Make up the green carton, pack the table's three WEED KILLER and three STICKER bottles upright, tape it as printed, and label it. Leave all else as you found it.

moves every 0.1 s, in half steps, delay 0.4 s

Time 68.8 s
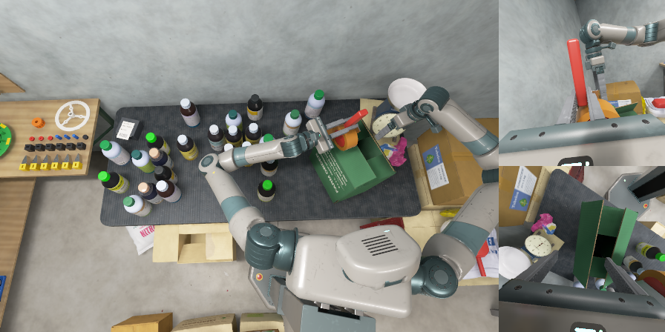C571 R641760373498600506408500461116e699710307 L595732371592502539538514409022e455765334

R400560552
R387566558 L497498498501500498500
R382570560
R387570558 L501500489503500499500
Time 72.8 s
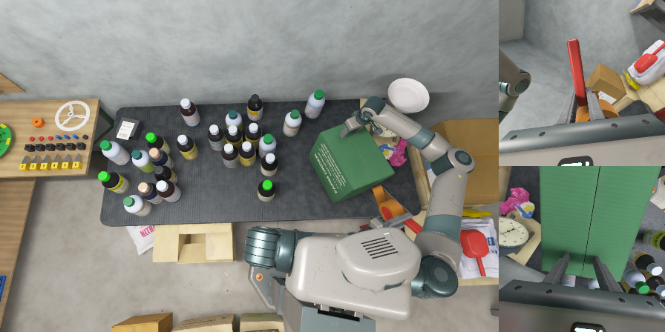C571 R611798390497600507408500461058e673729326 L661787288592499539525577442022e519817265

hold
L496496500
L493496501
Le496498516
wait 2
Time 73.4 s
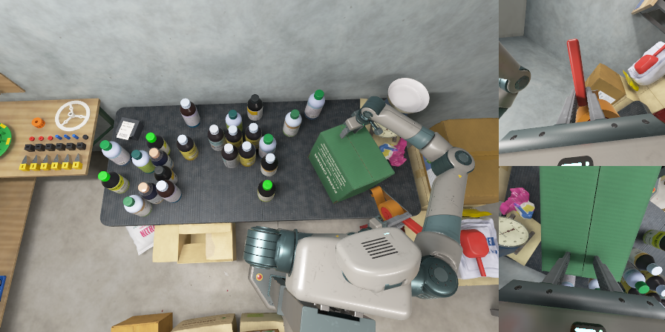C571 R611798390497600507408500461058e673729326 L661788288592499539526577441022e519817265

hold
hold
hold
Re501486503
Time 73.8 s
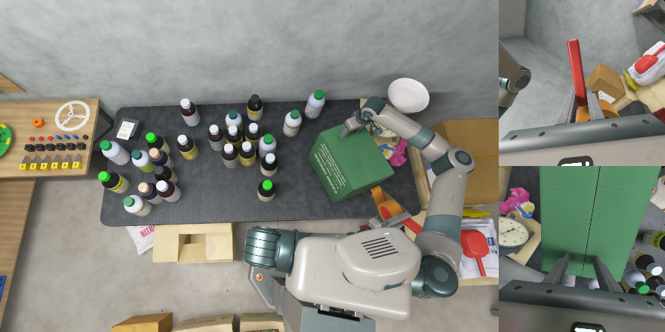C571 R611798390497600507408500461058e673729326 L660788289592499539526577441022e518817266

Re502466505
Re500448509
Re501440507
R498512495e494434510
Re492442509
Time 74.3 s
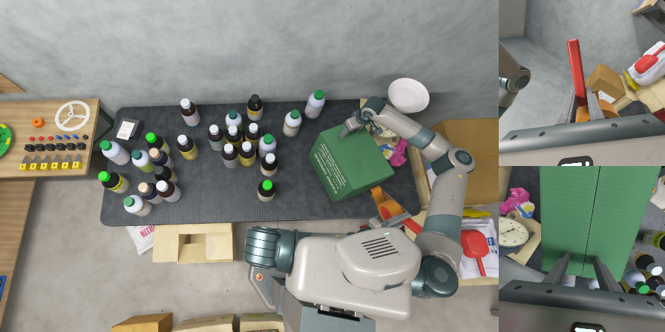C571 R611798390497600507408500461058e673727326 L660788288592499539526577441022e518817266

hold
hold
hold
hold
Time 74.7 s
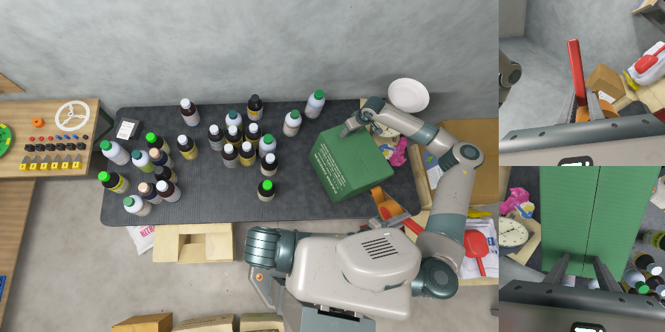C571 R611798390497600507408500461058e673716327 L660788288592499539526577441022e518817266

hold
L491498509
L485500519
L478502527501500503500
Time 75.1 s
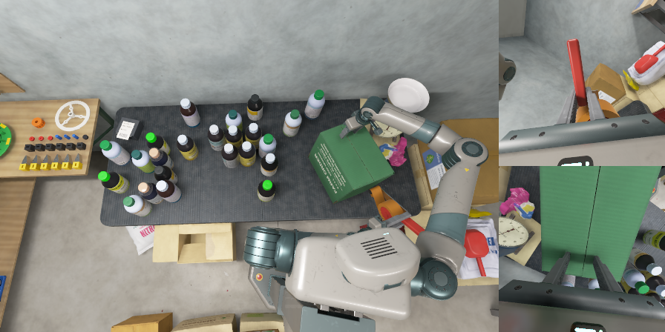C571 R611798390497600507408500461058e673714328 L660788289592499539526577441022e519817267

L477502528
L483500522
L489494515500500500500
L491476511498498499500
L490454513495498497500
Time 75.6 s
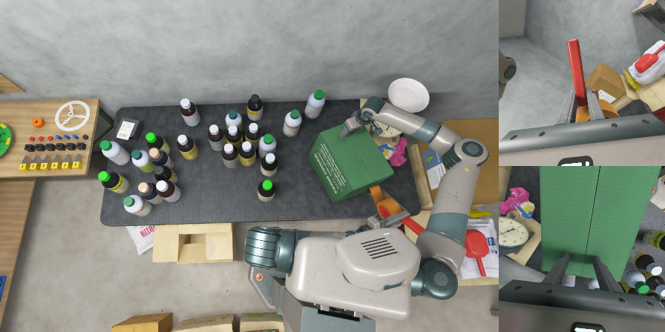C571 R611798390497600507408500461058e673713328 L659788291592500539525577441022e516817270

L491436516493498496500
L490426517491498495500
L490424517491498495500
L490422517491498495500
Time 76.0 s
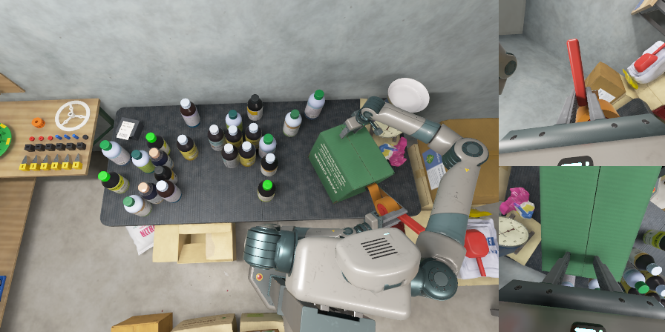C571 R611798390497600507408500461058e673714328 L657787293592500539525575439022e516817272

L489426519490498494500
L490428522488498493500e525484530
L489432524486500492500e523484529
L488434525486500492500e522486526
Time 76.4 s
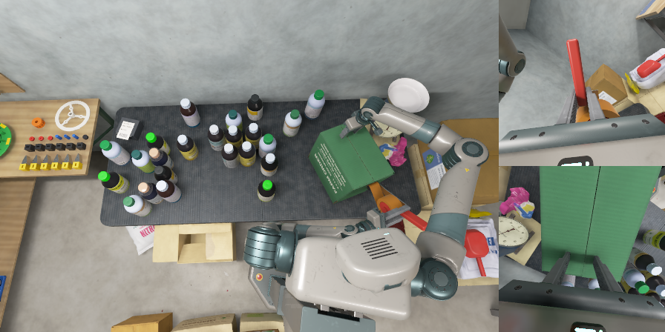C571 R611798390497600507408500461058e673714328 L656777295592501539528569433022e520816275

L487448527486500492500e517490523
L485460526484500491500e510494519
L484472528484498491500e502496517
L483478530486498492500e497496517
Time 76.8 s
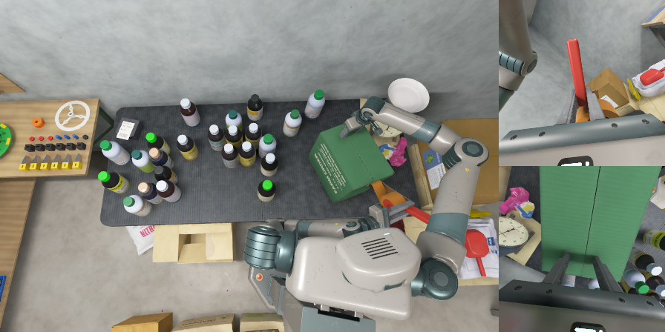C571 R611798390497600507408500461058e673713328 L655766298592501539530562428022e524814279

L482488531486498492500e490498513
L485496531486500492500e485500510
L487502523490500494500
L489502519490500497500
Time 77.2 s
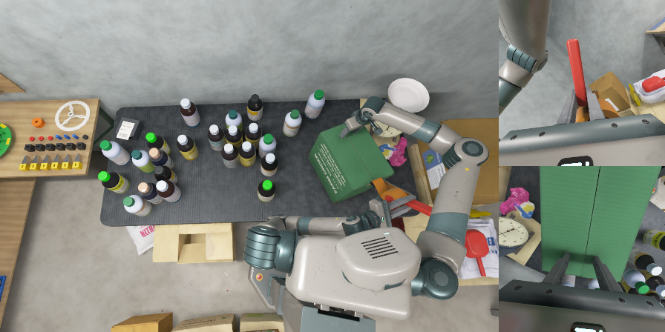C571 R611798390497600507408500461058e673713328 L653761302592500539533555423022e525813281

L482498536486500497500
L471492564479500493500
L461486590474500490500
L454482603472500489500
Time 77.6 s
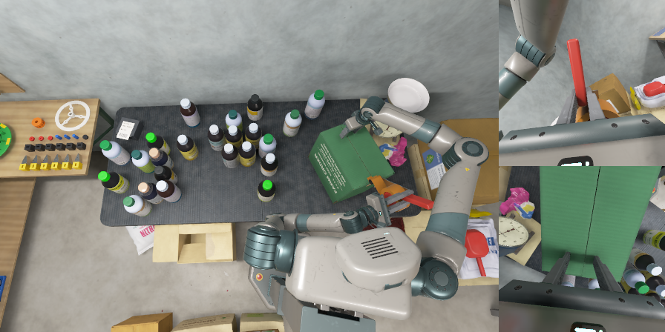C571 R611798390497600507408500461058e673713328 L651760306592499539534550420022e523813283

L452480606472500489500
R504508497500500500540 L451480608472498489500
R525486505500500500540 L451480608472498489500
R548464513500498500540 L454480603473498487500
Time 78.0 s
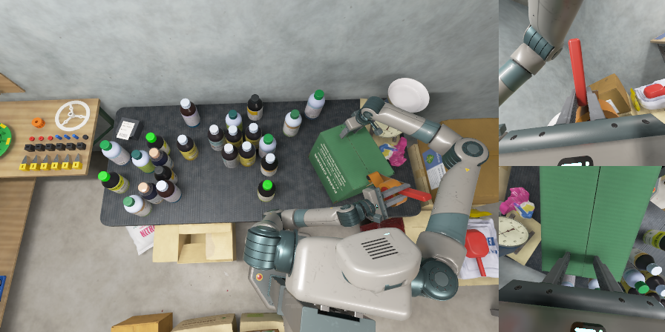C571 R611798390497600507408500461058e673713328 L648758316592500539535542417022e519811291

R548460513499498502513 L467486575478500490500
L478492543
R513482501500500500500
hold
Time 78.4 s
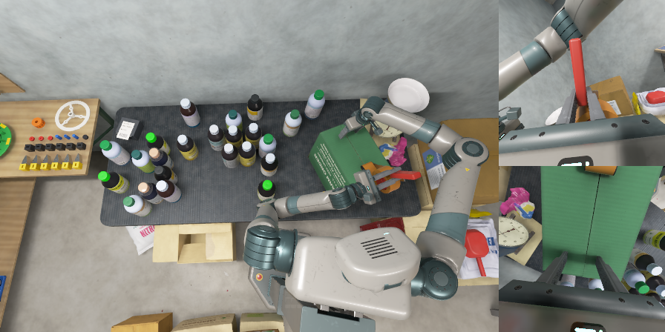C571 R613798390498600507408500461098e674713327 L641755332592500539537529412022e512807301

hold
hold
hold
hold
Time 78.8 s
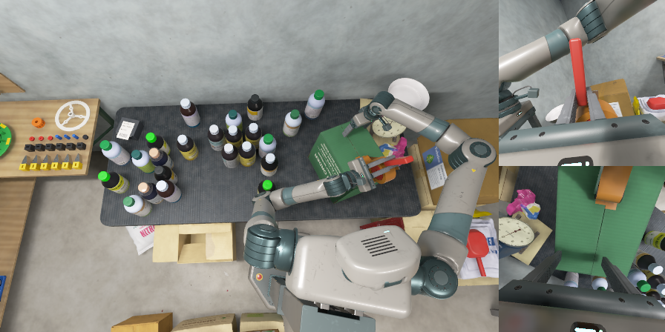C571 R618793392497600506408500461100e677711326 L637753340592500539538522410022e509806304

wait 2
R497498498
R494498499
R493498501
hold
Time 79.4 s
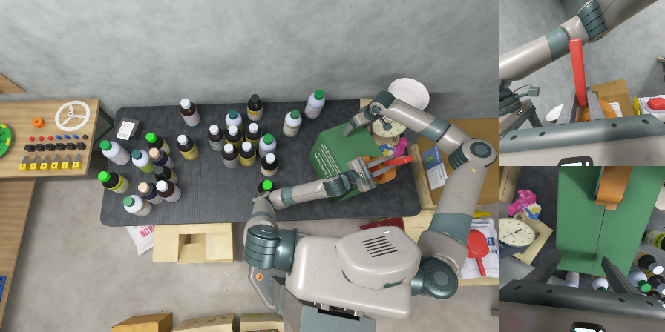C571 R618793392497600506408500461100e677711326 L637753340592499539538522410022e509806305

hold
hold
R543498510 L491496516490498497500
R587498521e531502481 L483492534483498493500
R627500532e542504473 L475490553475500491500
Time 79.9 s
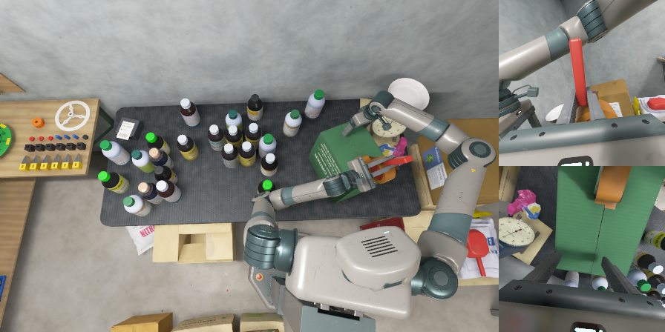C571 R617793392497600506408500461100e676711326 L637753340592499539538522410022e509806305

R636506535e541504472 L473490561474500490500
R608526528e527522481 L468490574470500488500
R570546518e512532491 L461494586468500487500
R533544507e500530500 L456496595467500486500e455472544
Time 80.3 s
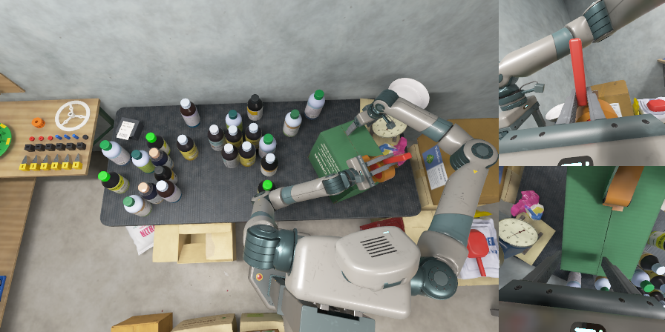C571 R627793395497600506408500461100e680711324 L636752343592500539539517409022e508805306

L453498600465500485500e451468543
L451500603465498485500
L453504604464498487500
L452512611464498487500
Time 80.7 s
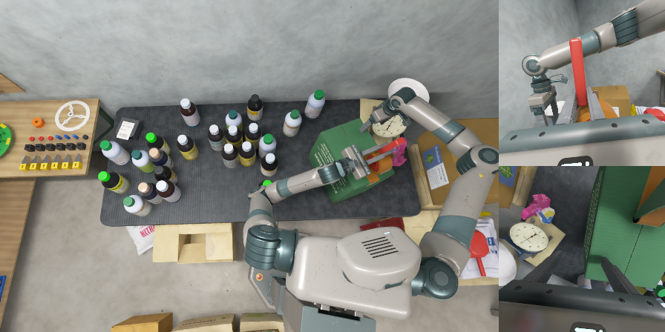C571 R641798398496600506408499461100e684714321 L631750355592500539539501408022e503802313

L450520619464498487500
L446526626464498487500
L444532629464498487500
L444538629466500488500
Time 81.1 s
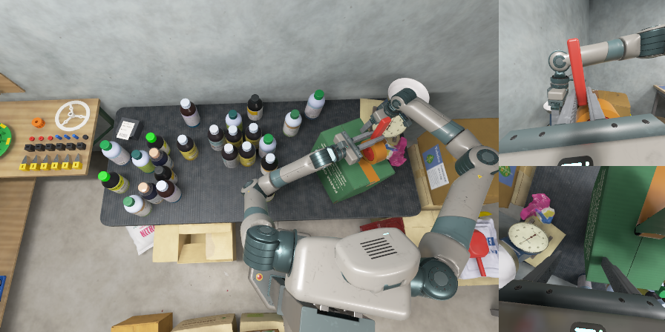C571 R641798399496600506408498461100e684714321 L624749370592499539538481409022e496797319

L444538629467500489500
L442532628467500489500
L442530628467498489500e445418561
L439526629467498489500e461426554
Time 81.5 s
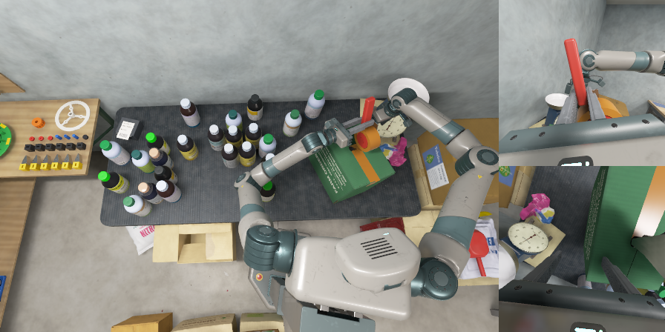C571 R641798399495600506408498461100e684715321 L617752388592499539535459416024e488790325

L439524629469498490500e488446542
L441522630469498490500e517472528
L443522626467498489500
L451520612470498488500
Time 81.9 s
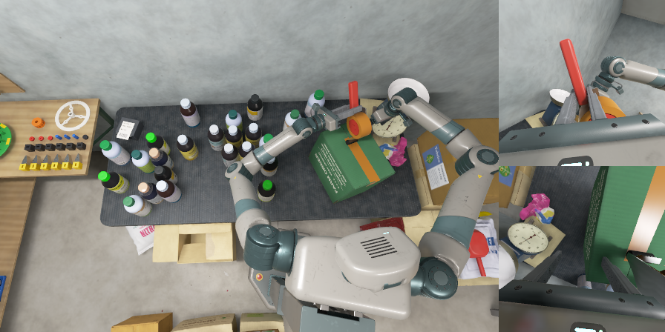C571 R641798399495600506408498461100e684715321 L609756407592499538530441425024e479779334

L457518597474498490500
L461520586475498491500
L466522577477498492500
L476530555482498492500
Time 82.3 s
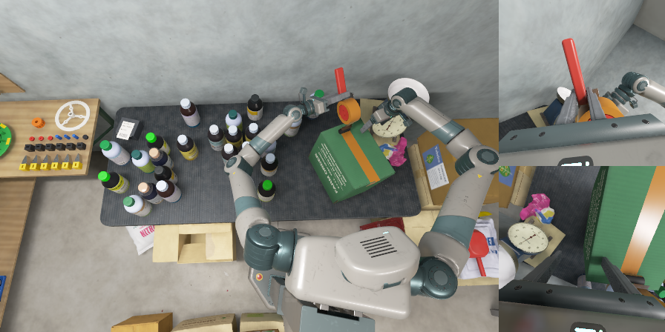C571 R641798399495600505408498461100e684714321 L600760427592500538526426437023e482776338

L487530532483498490500
L494538510483498493500
L499540497485500494500
L502534488487500495500
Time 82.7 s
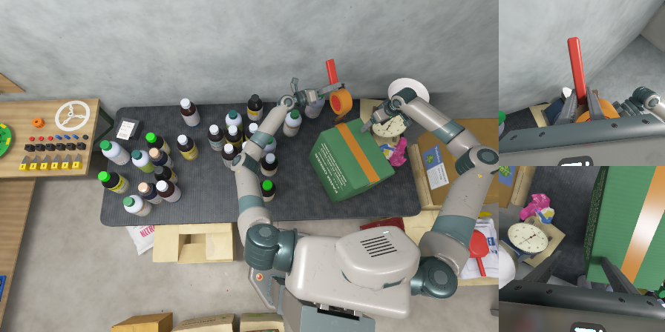C571 R641798399495600505408498460100e684714321 L594764439592500539523419447022e489774340

L506526481490500494500
L506514481
L506508485
L507516488498500499500
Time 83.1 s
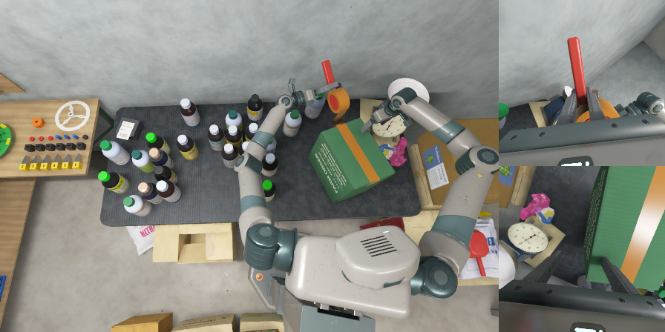C571 R641798399495600505408498460100e684714321 L594770441592500539520414453022e491776339

L508528486500500500500
L508542486502500501500
L508542482503502502500
L514520471513502505500e504512489
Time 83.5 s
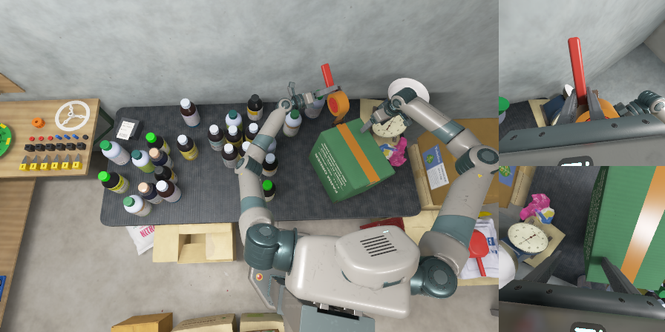C571 R641798399495600505408498460100e684714321 L594773439592500540520414454022e491778337

L518488460522500510500e487508490
L522462448530500512500e474504493
L522450444533502514500
L523446442535502515500
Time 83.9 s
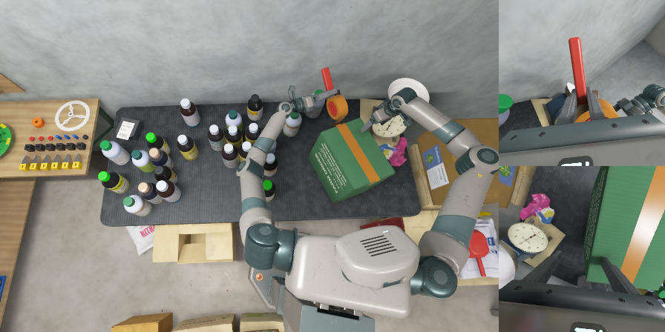C571 R641798399495600505408498460100e684714321 L595779437592500540522416449022e493782335

L522446444533502514500
L517458457525502509500
L509472475
L499484502500502500500
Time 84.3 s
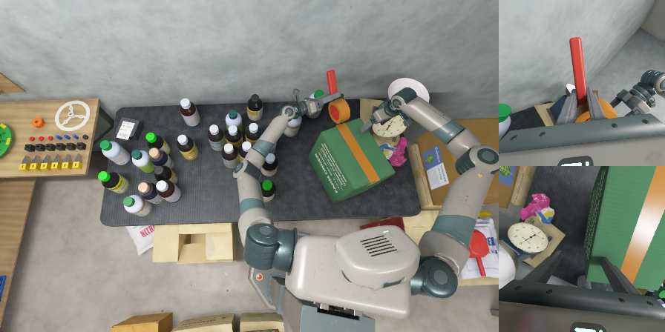C571 R641798399495600505408498460100e684714321 L598773430592500540528430435023e488782333

L491490525493500496500
L484490541489500496500
L477492549
L475490553491498495500
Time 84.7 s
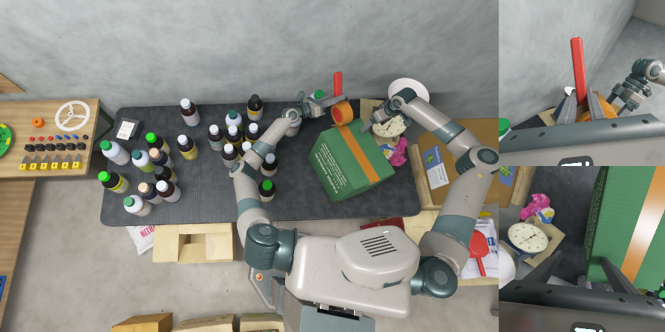C571 R641798399495600505408498460100e684714321 L600769426592500539531439427023e485782333

L476492551491498495500
L484492537
hold
hold
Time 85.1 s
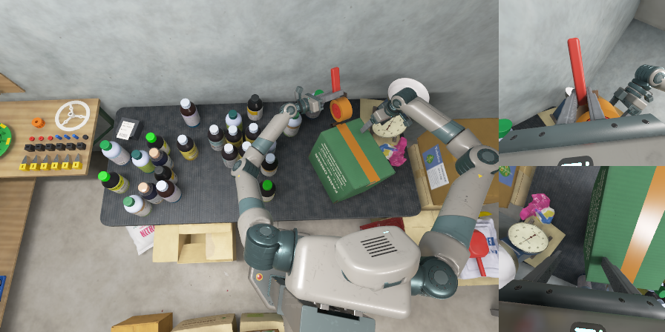C571 R641798399495600506408498461100e684714321 L597768433592500539530435430022e488779336

hold
hold
L498496499
R499504497 L490496497498500499500
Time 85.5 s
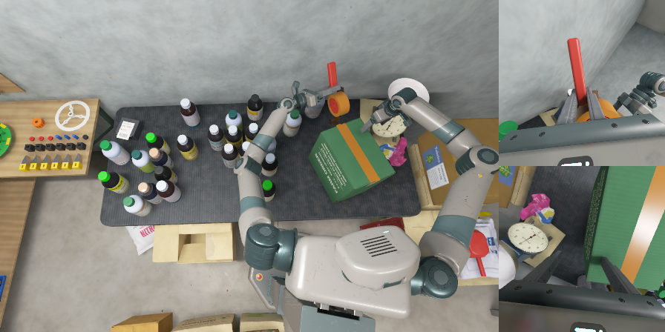C571 R641798399495600505408498461100e684714321 L596767437592500539529433432022e490778338

R499468497 L453494485495500497500
R500430491501504498476 L410494473490500497500e422506479
R508424470498512508500 L371492460487500495500e392508465
R516442443495522518500 L354488450488502493500e380506456
R526484421488530525500 L348486447488502493500
R534512414488536530500 L354492446485502494500
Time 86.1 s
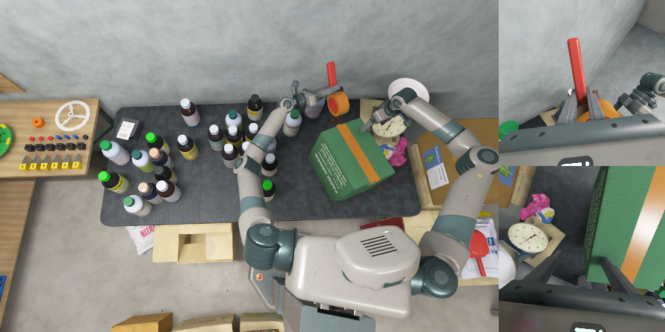C571 R642797399496600505408499461100e684713320 L593767437592500540529432433022e485778336

R535526412484538532500 L368508440478500502500
R536532410484538532500 L388530430474498510500
R533526408483538530500e568532419 L423554420468498521500
R531520407483540530500e566528415 L458574412466498529500
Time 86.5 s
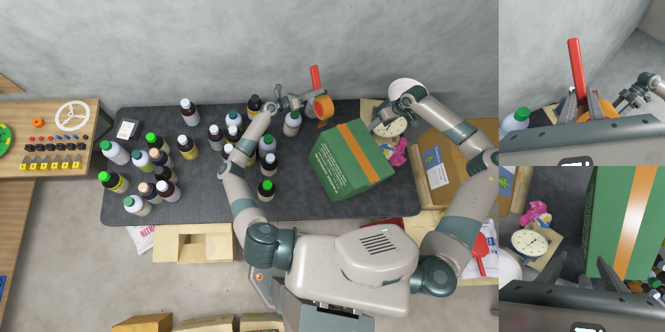C571 R644789391488599503405490471076e694712312 L571766430592500539527427437022e466779329

R530514405484540528500e563522412 L484584411463498534500
R530512405484540528500e561522408 L497592411461496538500
R530508405483540527500e556516408 L500592413461496538500
R529504406483540527500 L500592413461494538500
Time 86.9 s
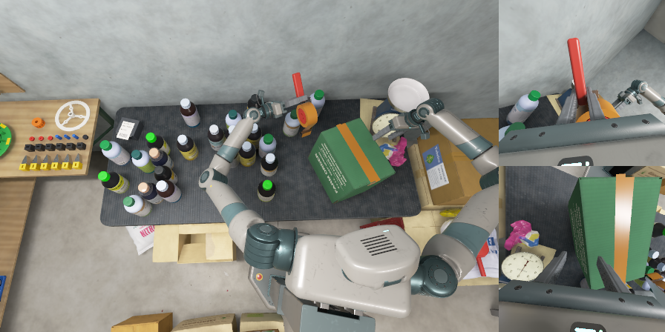C571 R650794378472596500404472493076e706717299 L555771420591511540533421447022e447774320

R528498405481542526500 L499590412461492538500
R526492405481542526500 L499588412462490539500
R524488404479542525500 L497588411461488540500e506484517
R525484402479540525500 L497588411464488540500
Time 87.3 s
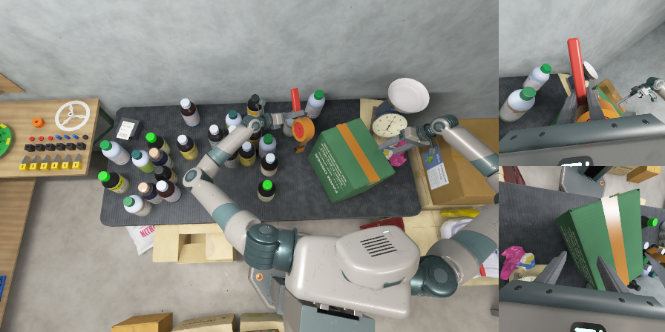C571 R654796364459591499410459516076e716719284 L554785407586536537549421464022e437764320

R522482403480540523500 L496588413464486540500
R521478402480540523500 L496588413464486540500
R520472403478542522500 L496584413466484541500
R518468402478542522500 L494584412468484541500
